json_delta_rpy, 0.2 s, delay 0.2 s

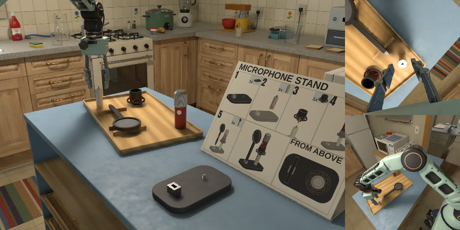R 562 236 113, 0 1 -100, -76 65 1, 54. Base. Camera 8 -957 490, 57 73 -37, 79 -62 0

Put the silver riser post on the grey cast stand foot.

{"arm": {"position": {"x": -0.2, "y": 0.8, "z": -12.7}}}
